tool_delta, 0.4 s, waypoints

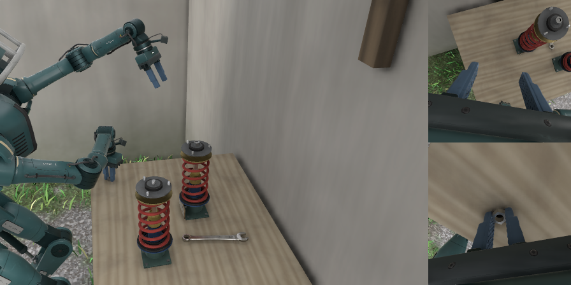R -380 990 1405, 0 100 0, 93 0 -37, 19. L -171 567 1443, 45 89 -11, -25 0 -97, 65. Base. Camera 1005, 3 49 87, 100 -6 0

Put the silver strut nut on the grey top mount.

R500500498500500500481 L501500498 B500500500
